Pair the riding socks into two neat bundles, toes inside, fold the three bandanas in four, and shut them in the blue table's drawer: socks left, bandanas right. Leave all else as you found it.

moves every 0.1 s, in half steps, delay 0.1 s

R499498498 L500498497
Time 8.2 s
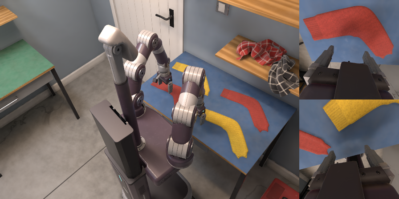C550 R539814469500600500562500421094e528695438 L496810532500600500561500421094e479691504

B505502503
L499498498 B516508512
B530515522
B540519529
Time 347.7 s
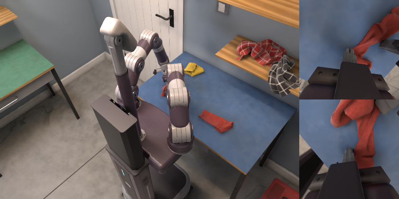C550 R506829515497600503582501557000e511718470 L509823547524597489458500409002e480706526

R508504507
R507504505
R507504505
R508506507
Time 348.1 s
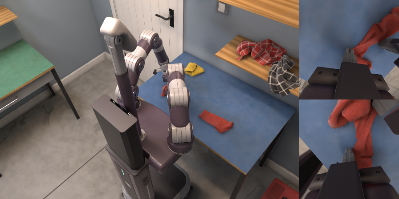C550 R507829516497600503582501557000e511718470 L510823547524597489458500409002e480706526

R508504507
R509504508
R509504508
R508504507
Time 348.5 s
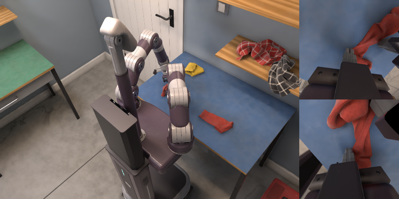C550 R508829516497600503582501557000e512718471 L509823547524597489458500409002e480706526

R508504507
hold
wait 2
R508504507
R509504508
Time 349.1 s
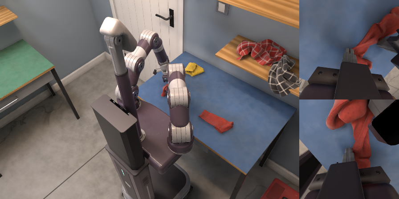C550 R508829517496600503582501557000e512719471 L509823546524597489458500409002e480706526

R509504508
R512504509
R512504509
R512506509
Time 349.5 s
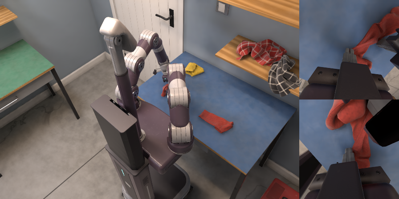C550 R509829517496600503582502557000e512719471 L509823546524597489458500409002e480706526

R513504511
L503500501
R513504511
hold
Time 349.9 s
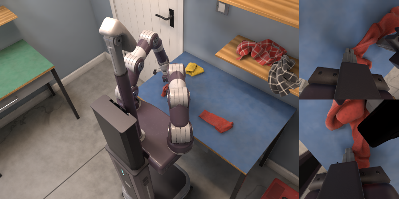C550 R509829517496600502582502557000e512719471 L509823546524597489458500409002e480706526

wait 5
R514504513
hold
R515504514
R518504515
R519502517
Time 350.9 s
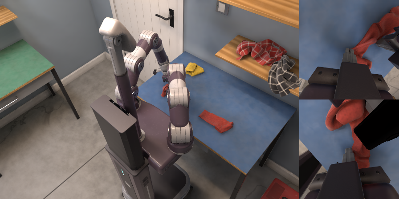C550 R509829517495600502582503557000e513719472 L509823546524597489458500409002e480706526

R519504517
R515506510
R510506506
hold
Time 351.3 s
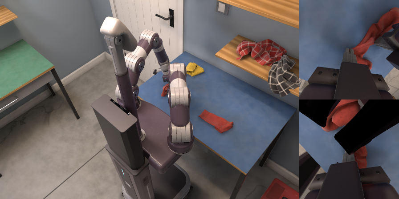C550 R511829519496600503582502557000e513719472 L509823546524597489458500409002e480706526

hold
hold
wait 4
R510504506
R511504507
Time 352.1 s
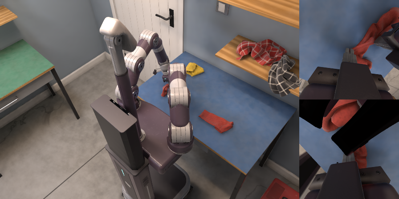C550 R511829520497600503582501557000e513719472 L509823546524597489458500409002e480706526

hold
R506504503
R506504503
R506504503
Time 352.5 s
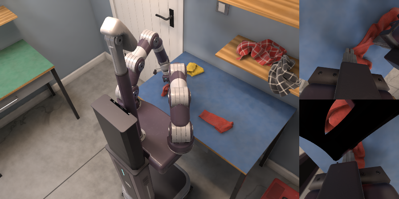C550 R512829520497600503582501557000e514720472 L510823547523597489458500409002e480706526

R507506505
hold
hold
hold
R503484498
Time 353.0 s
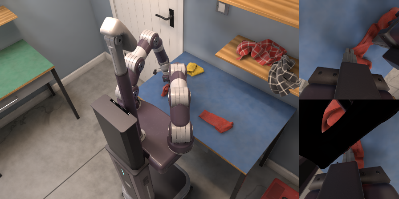C550 R512829521497600503582501557000e514720472 L510823546524597489458500409002e480706526

R503464494
R505446488502504499500
R508436482503510501514
R520440475505518501508
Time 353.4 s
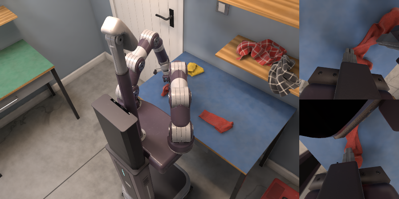C550 R513820520497600505584500555001e514711467 L510824547523597489458500409002e480706526

R534450467505524501496
R545456458505528501500
R552460449505528501505
R559462443505528501500
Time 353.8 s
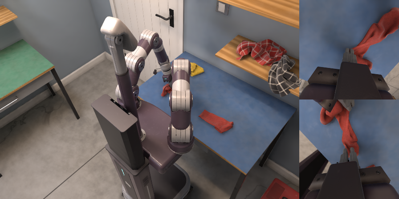C550 R521810512497599510592499539015e519701457 L510823547523597489458500409002e480706526

R564462440504530502504
R564462442505528501500
R562460443505528501503
R557458446507528500500
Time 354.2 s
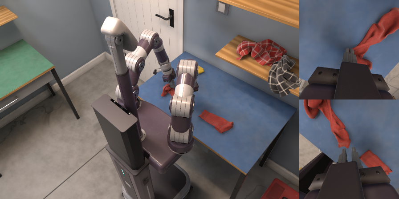C550 R535802500498599516598499519022e524692444 L510823547523597489458500409002e480706526

R553454451507526500503
R553452456508524498500
R552450458510524497503e499466447 Le499500498
R550448459511524496500
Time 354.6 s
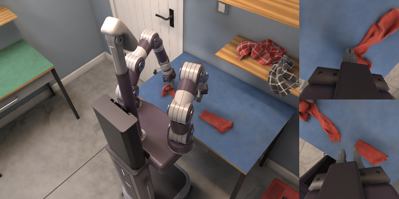C550 R546792490501597523600499499028e525685432 L510823547523597489458500409002e480706526

R550446459511524496503
R550446459510524497500
R550446459510524497503
R551444461511524496500
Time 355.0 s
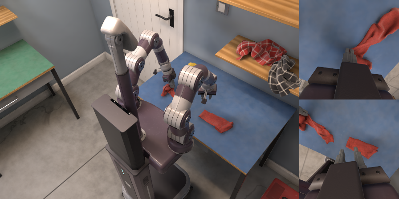C550 R557780482508595531598498482034e522680419 L510823547523597489458500409002e480706526

R550442462511524496503
R549442465510524497500
R549440465510524497503
R549440465510524497500
